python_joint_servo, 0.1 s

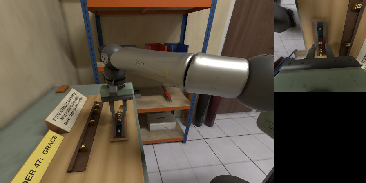R joints -19 85 -89 65 -95 -91 -139, 690 -139 77, 1 0 -100, 100 6 1, 33. Torso joints 525. Camera 653 271 376, -8 -89 -44, -99 10 -2
arm.servo_j([-0.340, 1.482, -1.555, 1.131, -1.654, -1.591, -2.421])
arm.gripper.move(0.033)
torso.move(0.525)

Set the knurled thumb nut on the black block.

arm.servo_j([-0.247, 1.474, -1.548, 1.082, -1.662, -1.593, -2.578])
arm.gripper.move(0.041)
torso.move(0.524)
